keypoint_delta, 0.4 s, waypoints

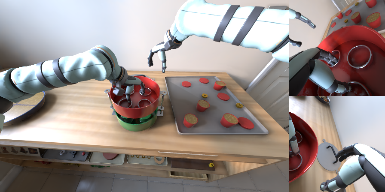R 51 213 409, 0 100 0, -66 0 75, 66, tips 13 0 104, 18 79 105, 3 78 105. L -41 295 308, 0 100 -1, -74 -1 -67, 56, tips 13 -5 104, 18 -73 105, 4 -75 105. Base. Head 4 29. Camera 414, -1 69 72, 100 2 0

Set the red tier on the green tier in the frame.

R500500500497500503503499496t500500500i500500500m500500500 L499509500512500509490500489t502472495i499519498m498509499 B500500500 E500501
